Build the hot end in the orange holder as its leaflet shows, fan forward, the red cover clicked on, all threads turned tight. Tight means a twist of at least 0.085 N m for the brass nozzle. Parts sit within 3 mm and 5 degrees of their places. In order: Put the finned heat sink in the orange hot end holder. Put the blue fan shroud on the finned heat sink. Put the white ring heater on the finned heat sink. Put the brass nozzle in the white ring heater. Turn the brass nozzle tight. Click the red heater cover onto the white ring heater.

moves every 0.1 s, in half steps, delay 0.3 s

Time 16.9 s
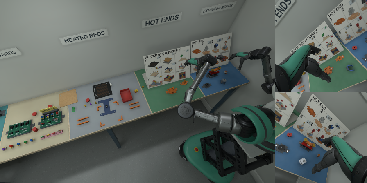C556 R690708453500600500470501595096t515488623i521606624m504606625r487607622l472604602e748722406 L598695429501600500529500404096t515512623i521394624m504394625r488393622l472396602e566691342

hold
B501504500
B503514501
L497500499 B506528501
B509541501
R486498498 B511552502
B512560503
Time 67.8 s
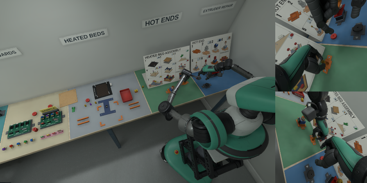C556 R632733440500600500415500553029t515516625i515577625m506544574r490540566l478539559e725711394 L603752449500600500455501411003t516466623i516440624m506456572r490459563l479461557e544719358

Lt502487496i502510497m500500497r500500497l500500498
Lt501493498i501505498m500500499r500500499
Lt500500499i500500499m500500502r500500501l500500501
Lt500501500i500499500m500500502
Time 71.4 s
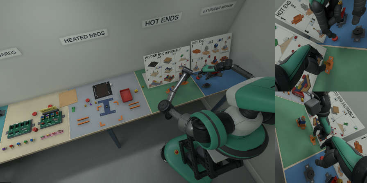C556 R632733440500600500415500553029t515516625i515577625m506544574r490540566l478539559e725711394 L603749449500600500455500411009t515471623i516436625m506457573r490460565l479461559e544718359

Lt500495500i500505500
Lt500495500i501506500
Lt500496500i501505500
Lt500498500i501506500
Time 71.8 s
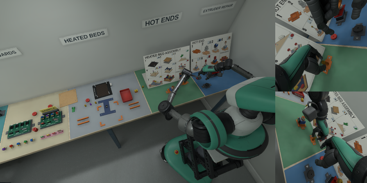C556 R632733440500600500415500553029t515516625i515577625m506544574r490540566l478539559e725711394 L603752449500600500456500410009t515470624i515436626m507457574r490460566l479461560e544719359

Lt500501500i500505500
L500498500t500497499i500503499
L500492500t501490497i501508497m500500498r500500498l500500498
L499482498t502482494i503513494m500500497r500500497
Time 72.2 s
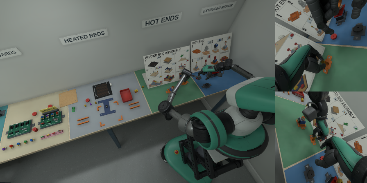C556 R632733440500600500415500553029t515516625i515577625m506544574r490540566l478539559e725711394 L603752449500600500456500410004t515468625i516441626m507457574r490460566l479461560e544719359

L499466498t502481494i503516494m500500497l501500497
Rt500498500i500502500 L500452500m500500497r500500497
R495502498499504503500t500494500i500506500 L499440498500498500500t501484495i502516494m500500497r500500497l501499498
R489504496497506508500 L493436495500496500500t501487496i502514494m500500497l500500498
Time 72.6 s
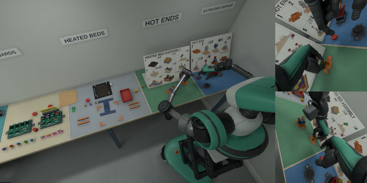C556 R632733440500600500415500553029t515516625i515577625m506544574r490540566l478539559e725711394 L603750449500600500456500410001t515466624i517443625m507457572r490460564l479461558e544718359

R478508496494510514500 L477442485500490500500t501492498i501509497m500500497r500500497l500500498
R468510494492514520500 L460452473498486501500t501494498i500507497m500500497l500500498
R457514490489518523500 L437466460500476500500t501493498m500500497r500500497l500499498
R452516489489520526500 L423476450500470500500t501491497i501509497m500500497r500499498l500499498
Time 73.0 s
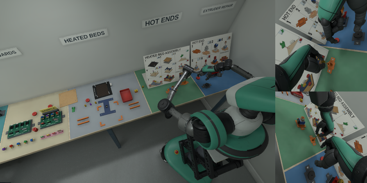C556 R631733439496600499417498555037t515511625i515582625m506544574r490540566l478539559e725713393 L602738448500600500457500409001t515466624i517443625m507457568r490460561l479460555e542714361

R450518490488520529500 L415484442500466500500t502489497i502511497l500499498
R450518490486520530500 L413486443498466501500t502487496i502512496m500499498r499499499
R450518490483520529500 L419492447498468501500t502486496i503514495r499499499l500499499e448494441
R451518491482522527500e479532486 L430500455498472501500t502484495i503516494m500499499l500499499
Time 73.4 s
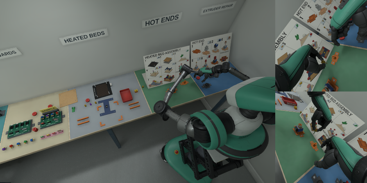C556 R621736438479598493425489566038t515511625i515583625m506544574r490540566l478539559e722719391 L589731440500600501474501403002t515466624i516442625m507456565r491459558l479459553e532714352

R451520491482520527500 L449508465500480500500i503516493r500499499
R450520490482520527500 L467514479499486498500r500499499
R450520490480518528500 L484514490t501489497i500511496
R450520490478518527500 L494512496498498501500t501493498i499507498r500499499
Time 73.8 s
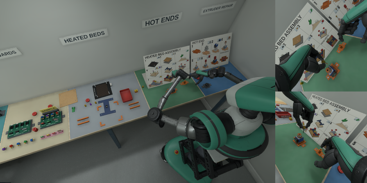C556 R611740436461591487437484576038t515511625i515583625m506544574r490540566l478539559e719724388 L575730430500600501493501400002t515466624i517443626m507455563r490458557l478458551e524713343

R450520490477518525500 Lr500499500
R450520490477516525500
R448520490477516525500
R450520490477514525500
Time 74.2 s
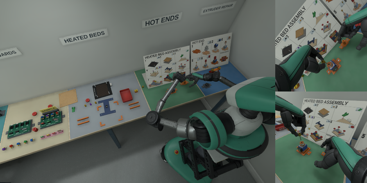C556 R599744433441578480453486587038t515511625i515583625m506544574r490540566l478539559e710734382 L570733427501600500499500400002t515466624i516442626m507455563r490457556l478458551e522714338

R454518490478512523500 L500500500
R461514493480510519500
R472512494487508514500
R482506496491506509500
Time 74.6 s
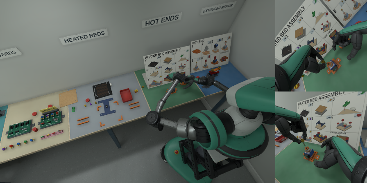C556 R589747431427564476463493593038t515511625i515583625m506544574r490540566l478539559e704740378 L570733427500600500499500400002t515466624i516442626m507455563r490457556l478458551e522714338

R492502497
hold
R501500502500500500500
hold
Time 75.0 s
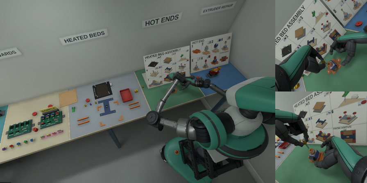C556 R582750430419553474469500595038t515511625i515583625m506544574r490540566l478539559e698744374 L570733427500600500499500400002t515466624i516442626m507455563r490457556l478458551e522714338

hold
L502504499504500498500
L501510497505500497500
L501514497506500499500
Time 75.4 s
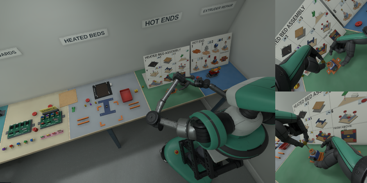C556 R582750430419553474469500595038t515511625i515583625m506544574r490540566l478539559e698744374 L570733427500600500499500400002t515466624i516442626m507455563r490457556l478458551e522714338

L499512498
L500510500
L500510500
L500508500
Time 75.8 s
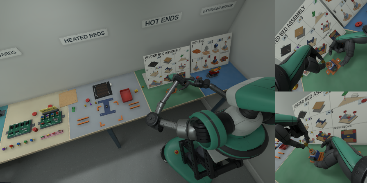C556 R582750430419553474469500595038t515511625i515583625m506544574r490540566l478539559e698744374 L571735427501600503499503400002t515466624i516442626m507455563r490457556l478458551e521715336

L500508500
hold
hold
hold
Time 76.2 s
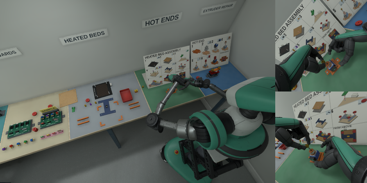C556 R582750430419553474469500595038t515511625i515583625m506544574r490540566l478539559e698744374 L571737427501600503499503400002t515466624i516442626m507455563r490457556l478458551e521716335

L500504500
L500512500
L499520498502500499500
L501522497
L501520497
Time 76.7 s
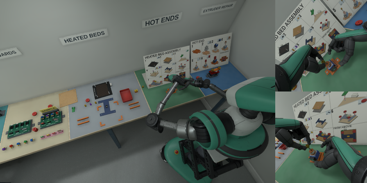C556 R582750430419553474469500595038t515511625i515583625m506544574r490540566l478539559e698744374 L571738427501600504499504400002t515466624i516442626m507455563r490457556l478458551e522716335

L500514500
L500510500
L500506500500502500500
L501502502500522500500
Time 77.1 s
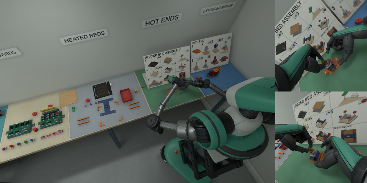C556 R582750430419553474469500595038t515511625i515583625m506544574r490540566l478539559e698744374 L571742427502600504499504400002t515466624i516442626m507455563r490457556l478458551e522718333

L501502502500544500500
L500502500499556498500i502509497
L500502500499558498500t500491497i502511496
R500500500 L501502502500560500500t500489496i502513495
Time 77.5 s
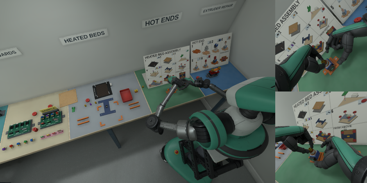C556 R582750430419553474469500595038t515511625i515583625m506544574r490540566l478539559e698744374 L571743427502600504494504400002t515466624i516442626m507455563r490457556l478458551e521717332

L501502502500560500500t501487496i502514495
L502502499500560500500t501485495i503515494
L502500499499558498500t501483495i503516494
L503502501499558498500t501484495
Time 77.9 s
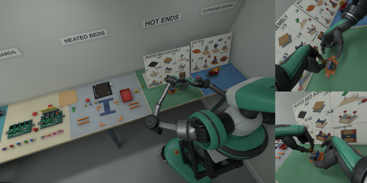C556 R582750430419553474469500595038t515511625i515583625m506544574r490540566l478539559e698744374 L571744428503600503455504411002t515466624i516443625m507455563r490457556l478458551e519714332

L503502501500558500500
L502502499500560500500i502517493
L502502499500556500500
L502502499500536500500
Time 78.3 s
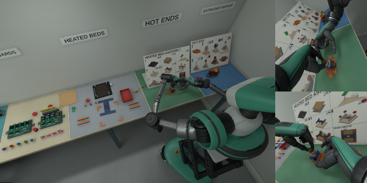C556 R582750430419553474469500595038t515511625i515583625m506544574r490540566l478539559e698744374 L571744428505600501420505440002t515466624i517443625m507455563r490457556l478458551e521713338

hold
hold
L500500500
R500500500 L500502500500508500500
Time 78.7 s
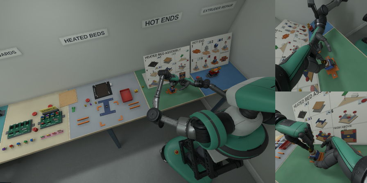C556 R582750430419553474469500595038t515511625i515583625m506544574r490540566l478539559e698744374 L571744428505600501405505468002t515466624i516443625m507455563r490457556l478458551e524713344

R496502500 L500502500501546502500
R489506496t501501500 L502500499504588503500
R484512495 L502500499504612503500
R478516493t500501500i500499500 L502498499504616503500e563450589
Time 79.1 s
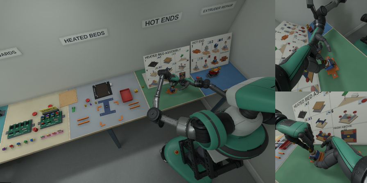C556 R582750430419553474469500595038t515511625i515583625m506544574r490540566l478539559e698744374 L571744428505600500405505470002t515466624i516443625m507455563r490457556l478458551e524712344

R476516492 L504498498504618503500e559428585
R475514490 L502496499504610503500t501488496i502512495e554420571
R477514489t500505500i500495500m500500499r500500499 L499496498501572502500t500496499i501504499
R478514491t500501500i500499500m501500500r500500499 Lt500501500i500499500
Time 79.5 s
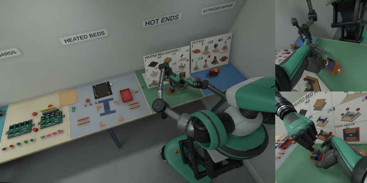C556 R578752429419553474469500595037t515511625i515582625m506544574r490540566l478539559e694745373 L571744428504600500412503547002t515466624i516443625m507455563r490457556l478458551e537702364

R480514492t500506499i500494499m500500499 Lt500501500i500499500
R486510494t500498500i500502500m500500501r500500501 L498498501t500502500i500499500
R492504497r500500501 Lt500502500i500498500
Lt500503500i500497500
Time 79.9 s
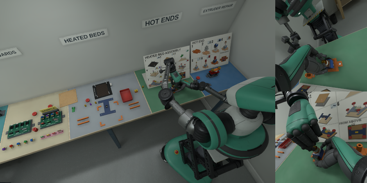C556 R574755427419553474469500595033t515514625i515580625m507544574r490540566l478539559e690746372 L571743427503600500439502580004t516467624i516441626m507455563r490457556l478458551e542696369

Li499497500m500500501
Lt500501500i499497500m500501505r500500503l500500503
Lm500501504r500502506l501502505
Lm500501507r500501504l501503505
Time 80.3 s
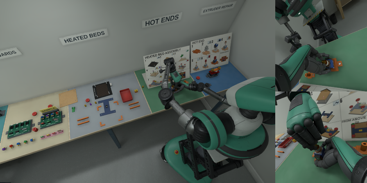C556 R572756427419553474469500595035t515513625i515581625m506544575r490540566l478539559e689746371 L571743427503600500439502579007t515469624i516440626m507455563r490457556l478458551e542696369

Lr500502506l501502504
Lm499500505r500502504l500500502
Rt500503500i500497500 L500500500500494500500l500500502e491492496
Rt500505500i500495500 L497500499501456502500m500500502r500500502l500500502e459492476
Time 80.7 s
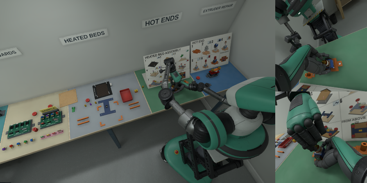C556 R572756427419553474469500595035t515512625i515581625m506544575r490540566l478539559e690746371 L571743427503600500439502579009t515470624i515436626m507457568r490458561l479460555e542696369

L497498499499412503500m500500502
Rt500505500i500495500 L496496497498388501500
Rt500504500i500495500 L499496498500382500500
Rt500504500i500495500 L500496500500382500500
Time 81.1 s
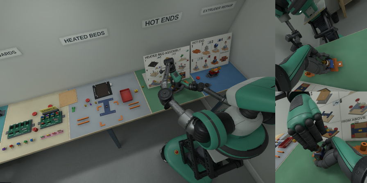C556 R572756427419553474469500595030t515515625i515578625m506544575r490540566l478539559e690746372 L571743428501600500425501566009t515470624i515436626m506457573r490460565l479461559e535696364

Rt500505500i500495500 L501496502500382500500e431504409
Rt500503499i500497499 L501498502502384499500
Rt501516496i502484496m500500498r500500498l501500499 L502498499502386499500
Rt502528491i503472491m500500497r500500497l501500497 L501498497502390499500
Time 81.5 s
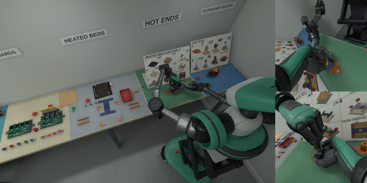C556 R572756427419553474469500595024t515519625i515573626m506544575r490540566l478539559e690746372 L571743427500600500400500490009t515470624i515436626m506457574r490460566l479461559e520699347

Rt503535488i505466487m500500497 L504496498502394499500e483506462
Rm500500497r500500497 L504498500502394499500e503540480
Rt503534488i506466487m500500497r500500497l500500498 L503500501502388499500
R503500501m500500497l500500498 L499498503503412501500
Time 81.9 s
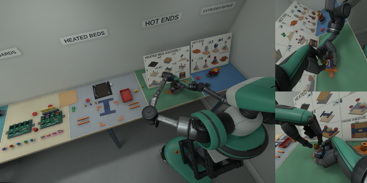C556 R572756427419553474469500595021t515522624i514571625m506544572r490540564l479539557e689746372 L571743427500600500437500423009t515470624i515436626m506457574r490460566l479461559e513698336

Rm500500497r500500497l500501498 L499496503503454501500
R500500500
R500502500m500500497r500500497l500501498
R500504500
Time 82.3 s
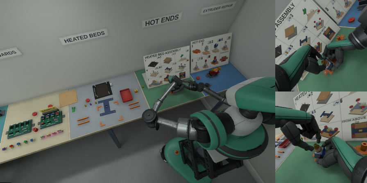C556 R572757427419553474469500595020t515522624i516571625m506544569r490540561l479540555e690746372 L571743427501600501493501400009t515470624i515436626m506457574r490460566l479461559e515704336

R501506502m500500497r500501498l500501498
hold
R500508500
R500508500t502534488m500501498r499501499l500501499 L500500500
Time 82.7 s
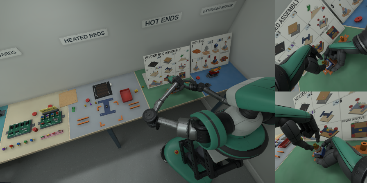C556 R572757426419553474469500595020t515522624i517571625m506544566r490540558l479541553e690746371 L571743427501600501499501400009t515470624i515436626m506457574r490460566l479461559e516704337

hold
hold
Rt502534488r500501499 Li500501500
Lt500495500i501506500
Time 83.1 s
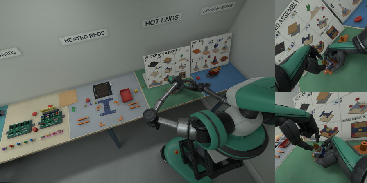C556 R572757427419553474469500595021t517522624i517571625m506545563r490541557l478542551e690746371 L571743427500600501499501400009t515470624i515436626m506457574r490460566l479461559e516704337

L500500500500502500500
Lt500495500i501506500
Lt499495500i500504500
Lt500495498i501507497
Lt501489496i502513495m500500497r500500497l500500498
Lt502484494i503517493
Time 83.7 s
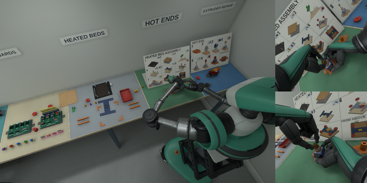C556 R572757427419553474469500595021t517522624i518571625m506545563r490542556l478542551e690746371 L571743427500600501498501400003t516467625i516441626m506457574r490460566l479461559e516704337

L500500500500508500500m500500497r500500497l501500497
L500502500498544501500t501484494i503517493m500500497r500500497
L498502501498584501500m500500497r500500497l501499498
L498502501499604498500t502483494i503518493m500500497r500500497l500499498
L498502501499606498500m500500497r500500497l500500498
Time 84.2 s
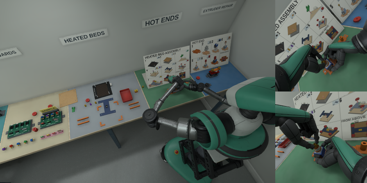C556 R572757427419553474469500595021t517522624i518571625m506545563r490542556l478542551e690746371 L571743427500600501493501400000t516465624i516443625m506457571r490460563l479460557e515704336

L498500501499608498500m500500497l500500498
L498502501499614498500m500500497r500499497l500499498
L499502503499616498500
L499502503499618498500t501483494m500500497l500499498e554492585
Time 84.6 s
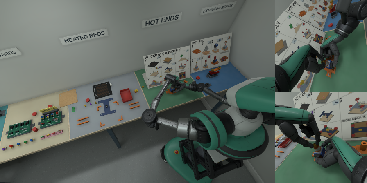C556 R572757427419553474469500595021t517522624i518571625m506545563r490542556l478542551e690746371 L571743427500600500430500429000t516465624i516443625m506456567r490460559l479460554e516702338

L500502500500618500500e561476590
L500502500500618500500t500483494m500499498r499499499
L500502500498616501500
L501502502498616501500t500485495i503516494e585464578
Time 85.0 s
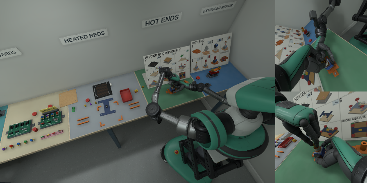C556 R572757427419553474469500595021t517522624i518571625m506545563r490542556l478542551e690746371 L571743427501600500400501502000t517465624i516443625m506456564r490459557l478459552e526701354

L501502502498586501500t500493498i501507498
L501502502498542501500t500500499i500499500m500501500r501501500e529474526
L500502500499512503500t500501500
Lt500501500i500498500
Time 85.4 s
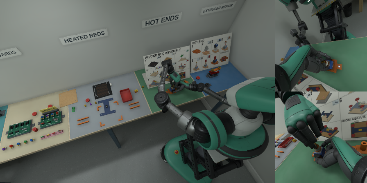C556 R572757427419553474469500595021t517522624i518571625m506545563r490542556l478542551e690746371 L571743427501600501432500573001t517465624i516443625m506455563r490458556l478459551e540695368

L500500500500468500500t499502500i499498500e475498486
L501500502500422500500t499503500i499497500
L498500501500392500500
L497500499500382500500i500497500m500500502r500500502l500501501
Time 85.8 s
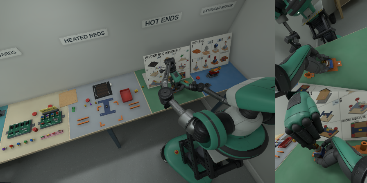C556 R572757427419553474469500595021t517522624i518571625m506545563r490542556l478542551e690746371 L571743427501600501439500580004t517467624i516441626m507456563r491459556l478459551e541693369

L497498499500380500500t499500500m500500507r500501504l500501504
L498498501499380498500m500500506l500501503
L498498501501382497500r499500506l501501506
L498498501502386499500t499500500m500500502
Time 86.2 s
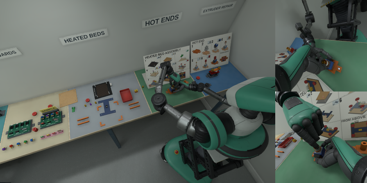C556 R572757427419553474469500595021t517522624i518571625m506545563r490542556l478542551e690746371 L571743427499600500401499517008t516470624i515437626m507456564r491459557l478459552e524697353

L500498500502390499500m500500502r499500504e463480440
L503498501502396499500m500500502r500500502l500500502e476490458
L503500501502400499500t500497500i500505500m500500504r500500502e495526473
L500502500502394499500t500496500i500506500e512548492
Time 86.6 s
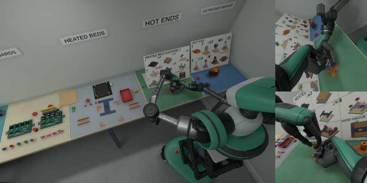C556 R572757427419553474469500595021t517522624i518571625m506545563r490542556l478542551e690746371 L571743427499600499414499448009t515470624i516436626m507456569r490460563l479460557e515697341

L498500501502398499500i500506500
L499498503503436501500t500496500i500503499
L499498503501476502500t500496500i500501499
L498500501500496500500t500496499i501507498
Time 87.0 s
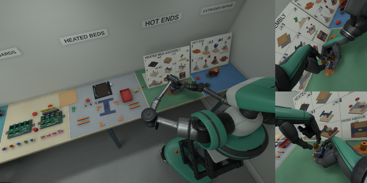C556 R572757427419553474469500595021t517522624i518571625m506545563r490542556l478542551e690746371 L571743427501600500480500402004t515467624i515440626m507457573r490460566l479460559e515702336

Lt501489496i502514496m500500497r500500497l500500498
L498500501500500500500t502483493i504520493
L498502501498512501500t502482493m500500497r500500497l501500497
L500502500498550501500i503519492m500500497r500500497
